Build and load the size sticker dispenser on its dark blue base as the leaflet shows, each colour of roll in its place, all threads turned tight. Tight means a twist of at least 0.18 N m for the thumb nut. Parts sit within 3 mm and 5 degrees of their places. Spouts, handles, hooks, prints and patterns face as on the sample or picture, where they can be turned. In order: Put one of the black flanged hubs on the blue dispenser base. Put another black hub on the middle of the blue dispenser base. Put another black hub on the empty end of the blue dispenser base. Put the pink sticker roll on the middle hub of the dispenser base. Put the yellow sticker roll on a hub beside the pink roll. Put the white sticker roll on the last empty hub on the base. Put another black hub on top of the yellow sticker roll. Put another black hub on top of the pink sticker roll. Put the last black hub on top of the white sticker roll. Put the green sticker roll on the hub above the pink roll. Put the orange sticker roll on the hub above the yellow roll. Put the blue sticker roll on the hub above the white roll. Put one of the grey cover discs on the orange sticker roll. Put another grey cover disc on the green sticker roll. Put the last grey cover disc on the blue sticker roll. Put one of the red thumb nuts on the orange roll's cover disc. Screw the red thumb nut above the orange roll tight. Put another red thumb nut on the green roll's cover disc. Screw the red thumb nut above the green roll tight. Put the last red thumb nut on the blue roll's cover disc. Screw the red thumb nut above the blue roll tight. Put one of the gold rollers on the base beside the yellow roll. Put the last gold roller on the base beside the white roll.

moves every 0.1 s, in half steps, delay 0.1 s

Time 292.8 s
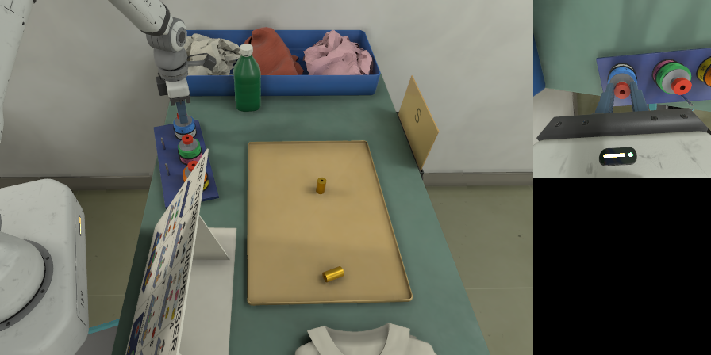C548 R445662448500600501528501404025e422535390

R495500497499620502500
R496500500499620502500
R496500500499620502500
R496500500500620500500
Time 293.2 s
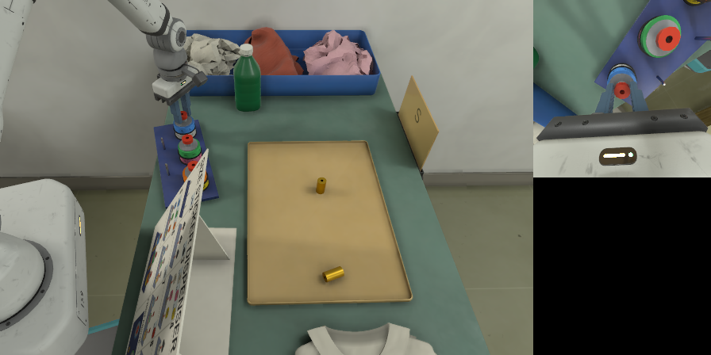C548 R445662448500600501448501415025e422535390

R497500501500596500500
R497500501500552500500
hold
hold
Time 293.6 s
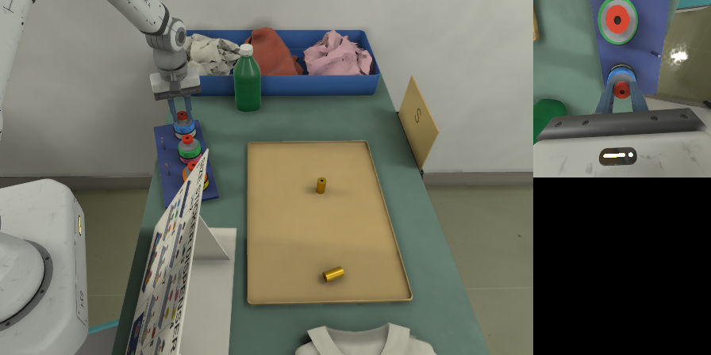C548 R445662448500600500404501471026e422535390

hold
R497500501500502500515
hold
hold
hold
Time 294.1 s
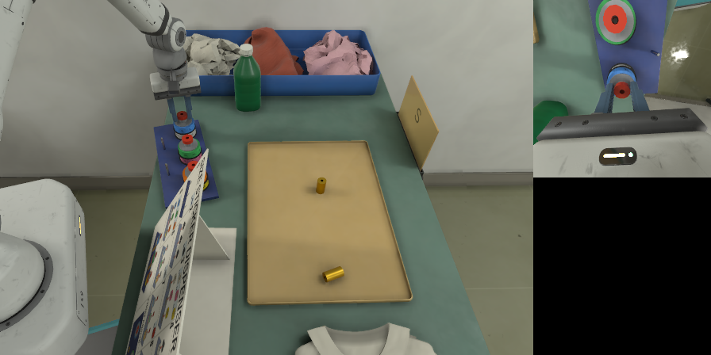C548 R445662448500600500404501472032e421535390

hold
hold
R500494500
R501482498
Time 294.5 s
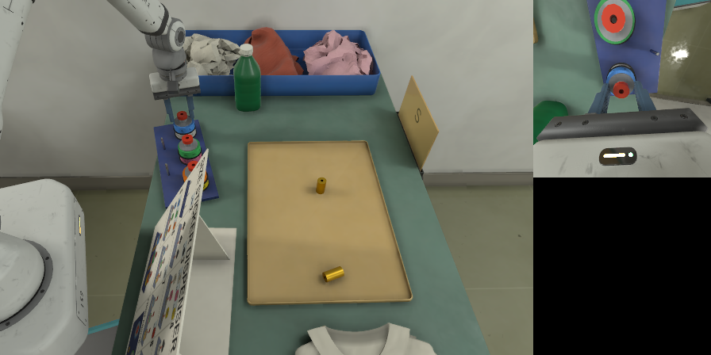C548 R445662448500600500404501473040e421535390

R495470493
R485462482
R469468461497500501500
R451482437496500500500
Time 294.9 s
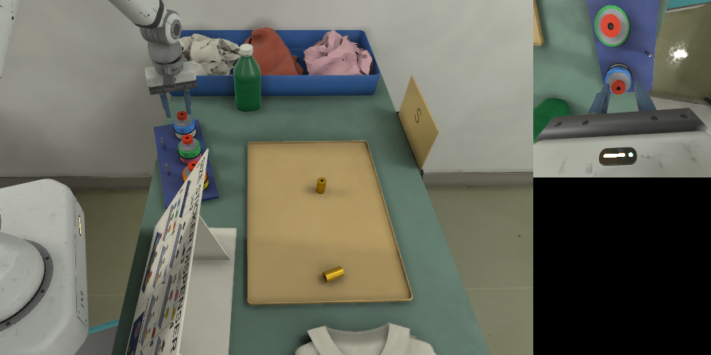C548 R444657447500600500404501473040e420531387

R436496419494500499500
R428502412492500498500
R432510414492500498500
R437524422492500498500
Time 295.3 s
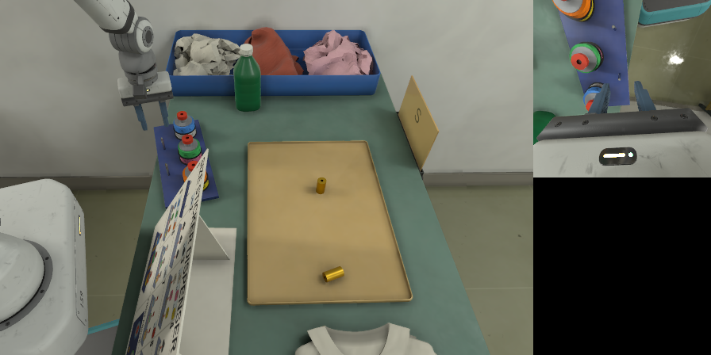C548 R430656430502600496404500473040e413523380

R452548440494500499500
R470576460494500499500
R484586479493500500500
R493578492
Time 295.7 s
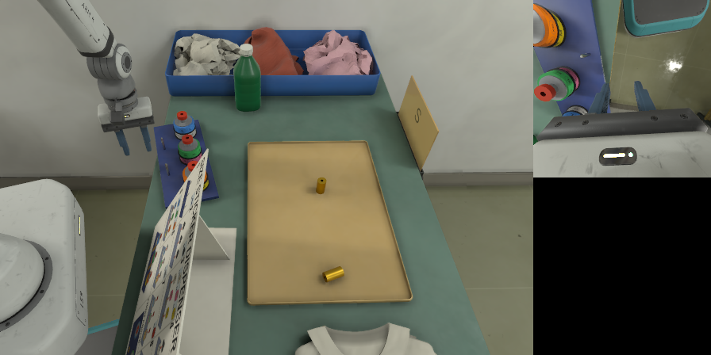C548 R422664419503600493404501473040e410524382

R498558499
R500540500
R502522501
hold
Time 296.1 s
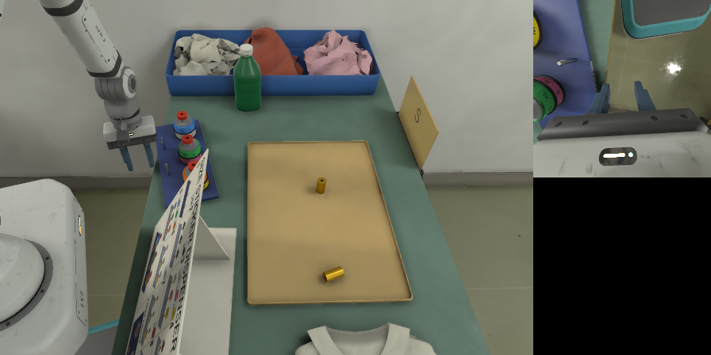C548 R421677418503599490404500473040e411533391

hold
R500500500
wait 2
R508500502
R516500505
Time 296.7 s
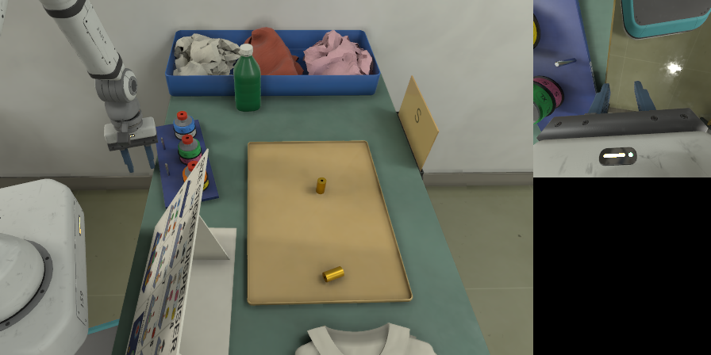C548 R421679418503600490404500473040e412534392

R526500508
R532502509
R528502507
R532502509501500498500
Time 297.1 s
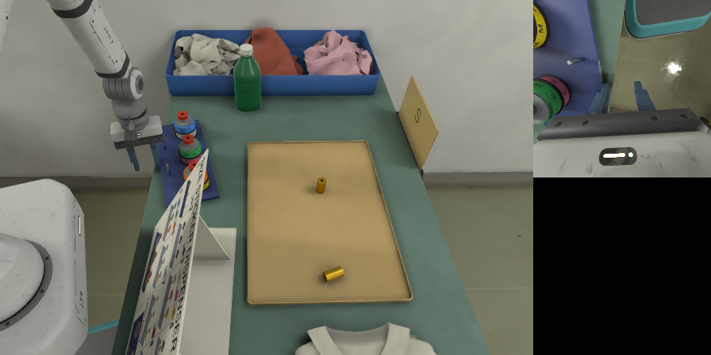C548 R425678419502600490404500473039e414534392

R533502510
R533502510
R529500510
R529500510
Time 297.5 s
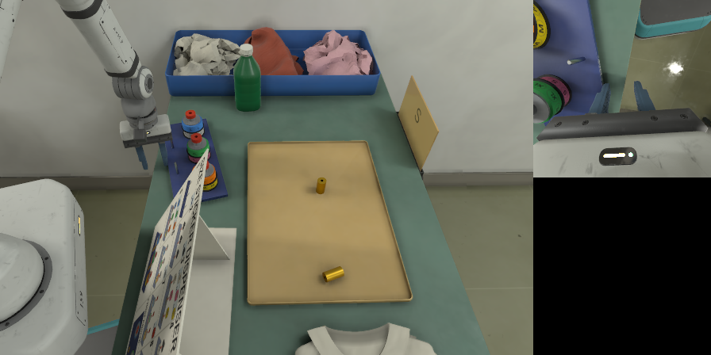C548 R430678421503599490404500473039e417535392

hold
hold
hold
R504488505
R502472504
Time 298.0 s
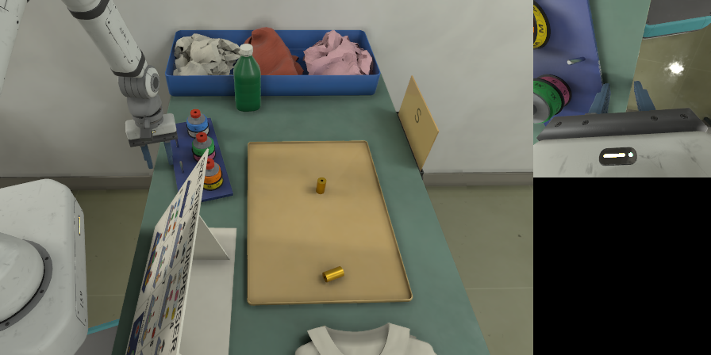C548 R433678421503599490404500473040e419535391

R499440502501496498500
R496412500501490498500
R494394499499480497500
R495390501498470499500
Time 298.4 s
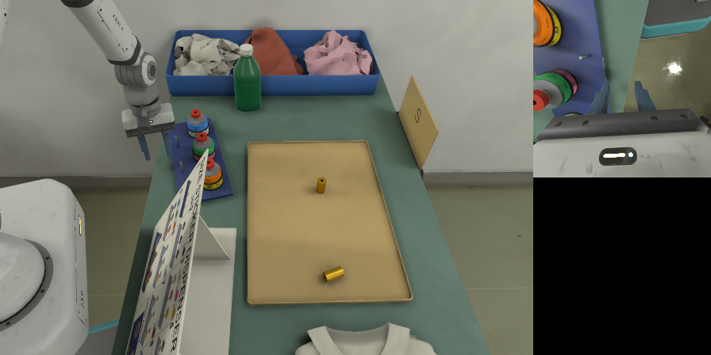C548 R433668422503600491405500470040e416528385

R505390515498464499500
R521398528500462500516
R537414544498460499500
R549430556498460499500
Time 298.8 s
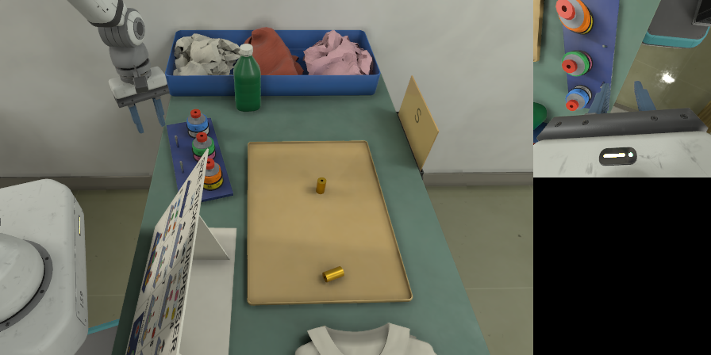C548 R433646424506599491414501449040e411518372

R555446564498460499500
R560456567500462500500
R562464568500462500500
R564468569498460499500
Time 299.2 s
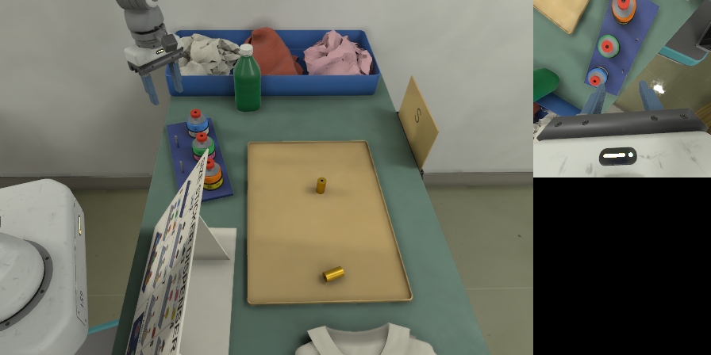C548 R444634436509599493432500427056e413518373

R564472569499460497500
R564472569501460498500
R564472569501462498500
R565474572500462500500
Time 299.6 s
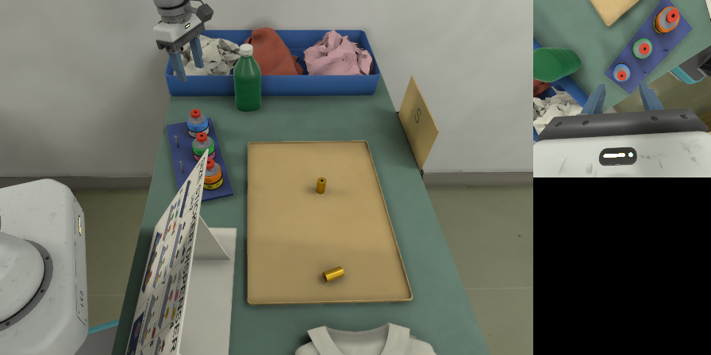C548 R457628450511599495454501411056e418524379

R567478576499460497500
R570480578501460498500
R570486582501460498500
R574496584501462498500
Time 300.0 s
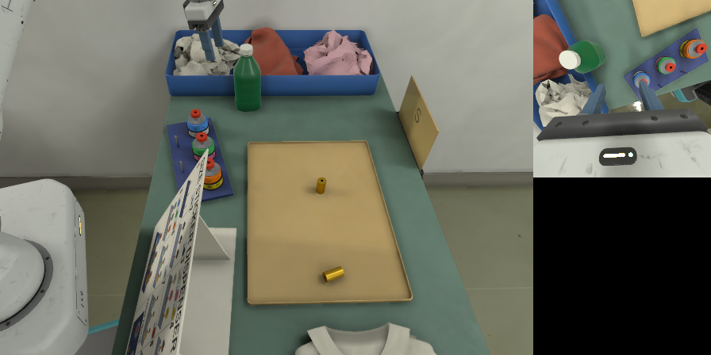C548 R470623465513599498480500402056e425534388

R568512581501466498500
R558522571501472498500
R537528544501484498500
R517528522
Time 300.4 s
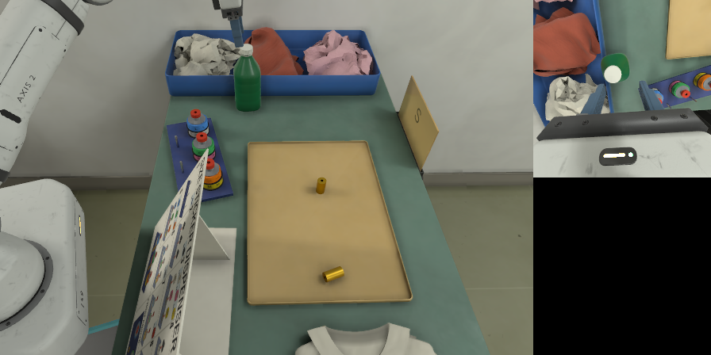C548 R484624481514599501504500400056e434554399

R506516506
hold
hold
R498498499500500500500
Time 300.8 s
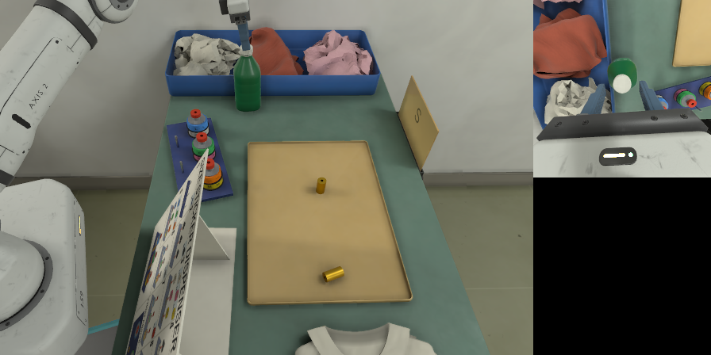C548 R486628484514599502507501400056e435560401

hold
R500502500
R500510500
R500520500
R500526500
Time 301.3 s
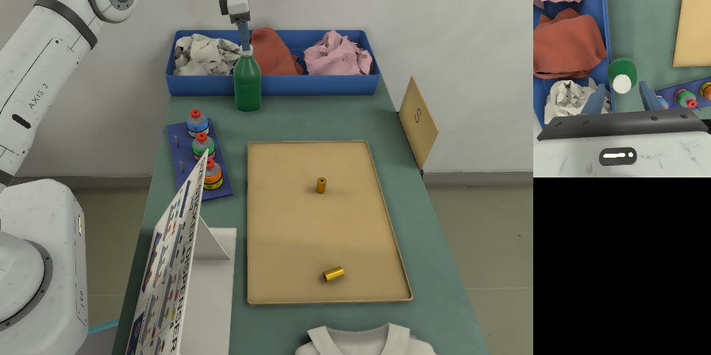C548 R486629484514599502507501400056e435560401

R500526500500500500486
R500524500
R500516500
hold
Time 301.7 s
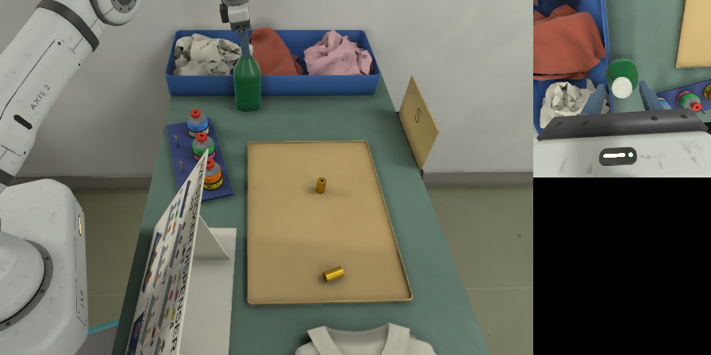C548 R486634484514599502507501400055e436561402

hold
R500500500500500500486
R500500500
hold
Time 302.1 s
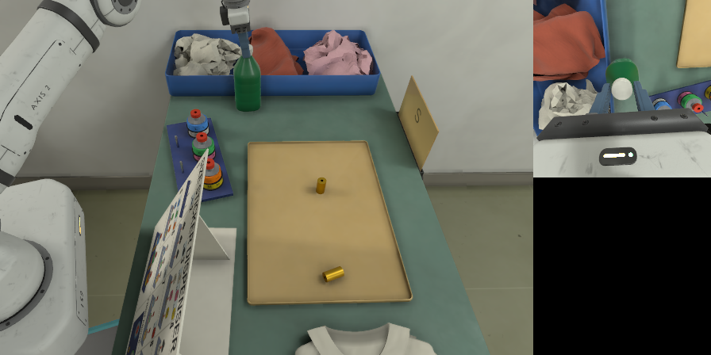C548 R486635484514599502507501400033e436561402

hold
R501500498500500500495
hold
R500500500
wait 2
R503490495
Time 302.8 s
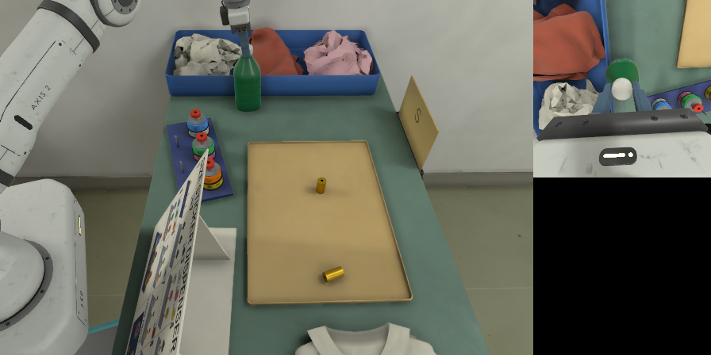C548 R486635484514599502507501400033e436561402

R508482486
R516478472500494500500
R521482464500484500500
R522488462500474500500
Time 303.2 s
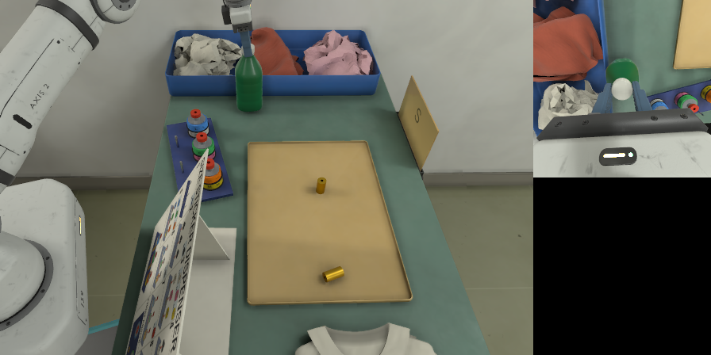C548 R488633481514599502508501400033e436558400

R524492463500468500500
R521494464500464500500
R521496464500462500500
R521496464500462500500
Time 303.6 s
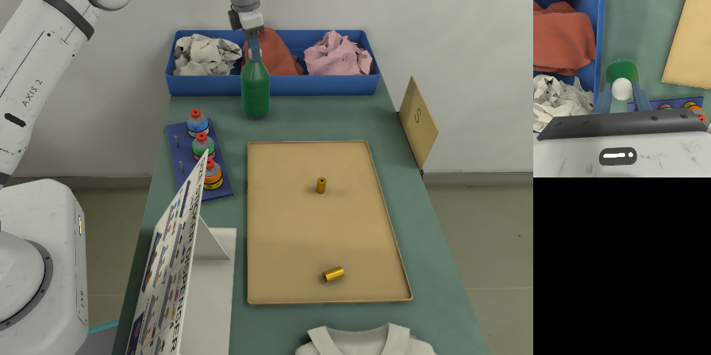C548 R493632474513599505529501404033e438551394

R521496464500464500500
R519498467498472499500
R515502474498478499500
R509506484500488500500
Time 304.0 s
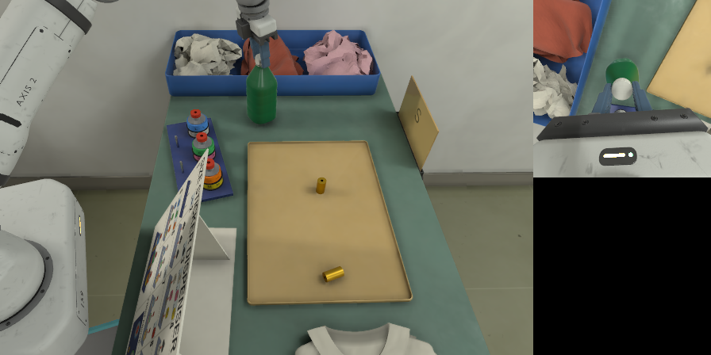C548 R497632467512599508551500414033e440546389

R506510490
R501508494
R499508497500500500521
hold
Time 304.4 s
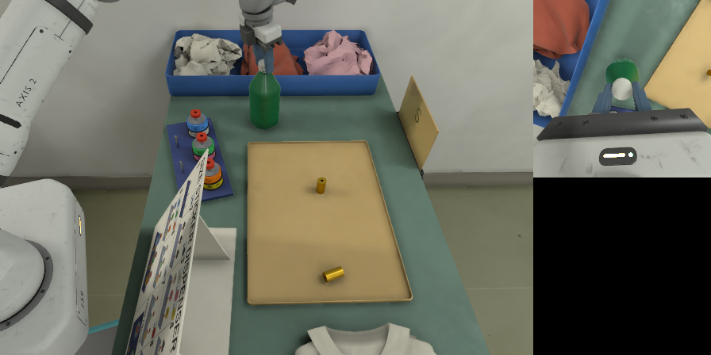C548 R499635465512599508556500417033e441545388

hold
hold
hold
hold
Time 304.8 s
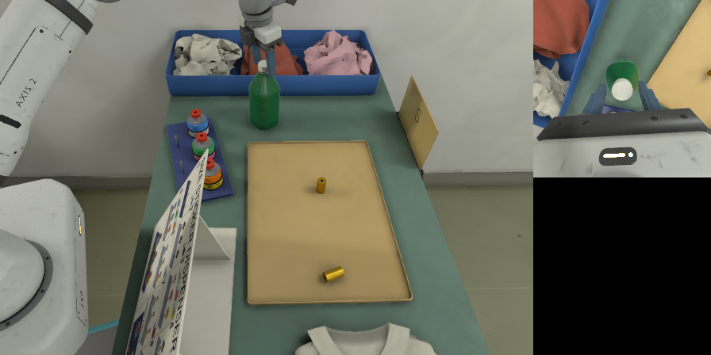C548 R499635465512599509556501417054e441545388

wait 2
R500488500
R500474500
R502452497
R505444487
R520450461
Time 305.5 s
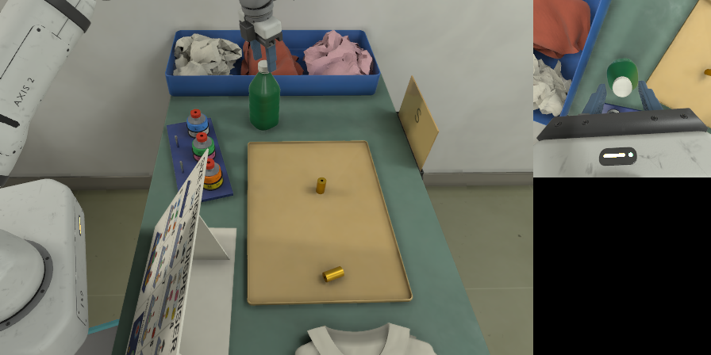C548 R499630464512599509556501417054e441544387

R535468432499502502486
R548488410498502503500
R551500400497502505500
R552512398495502504500
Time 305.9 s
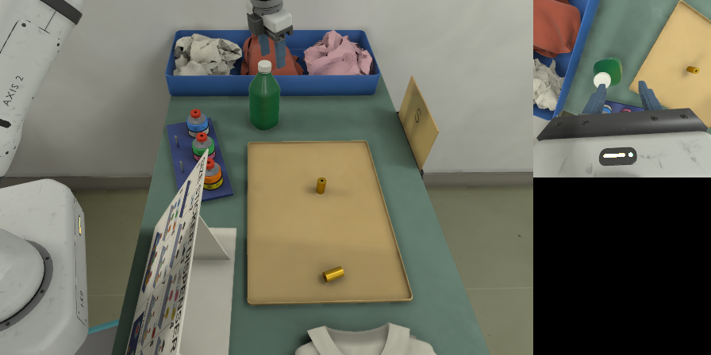C548 R503623455511599508555501417054e442537380

R551522400495504504500
R550532402495504504500
R549542404497504505500
R548550405497502505500
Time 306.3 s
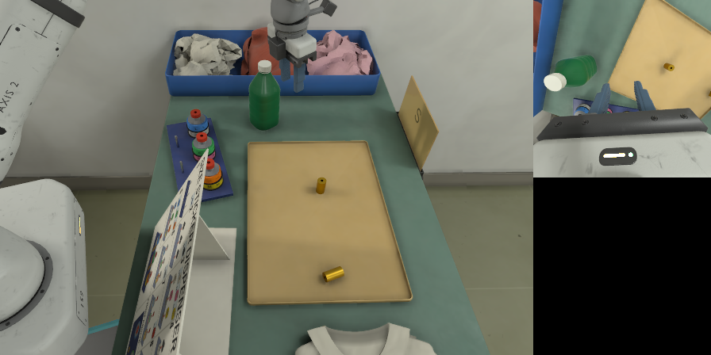C548 R515627433508600505553500415040e448534371

R548556410497502505500
R545562415495504504500
R543566418495504504500
R536578426497504505500
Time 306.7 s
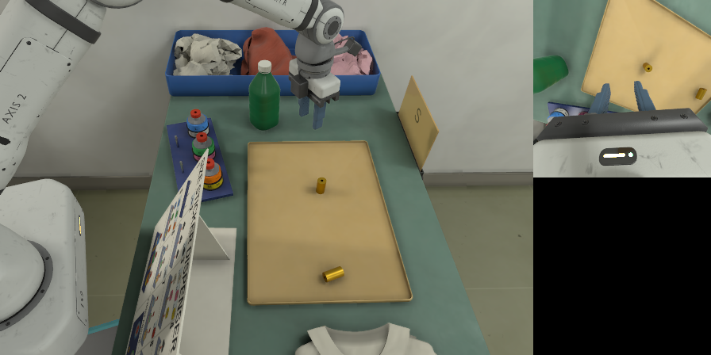C548 R525638414504600503552501414040e456537365

R533586436498502503500
R522590455498502503500
R513584473496502502500
R507566488
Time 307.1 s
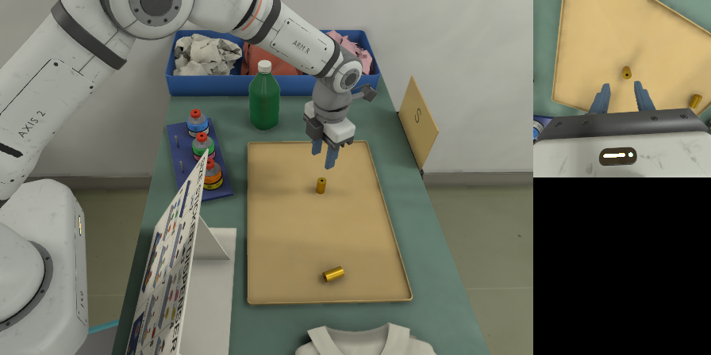C548 R532655401501600501550501413040e465545362

R503542495
R498518499
hold
R499500502
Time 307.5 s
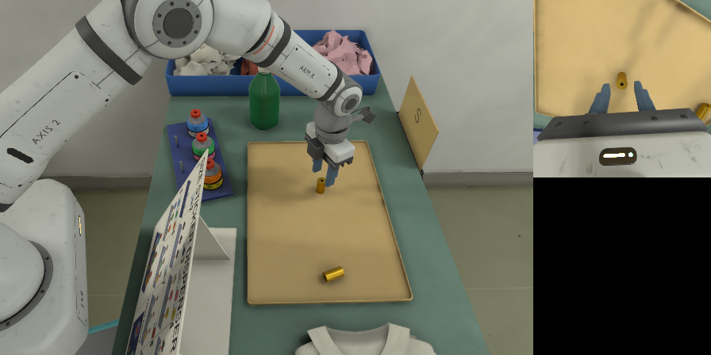C548 R533665400501600500549500413040e468550363

hold
hold
R500508500
R501518498
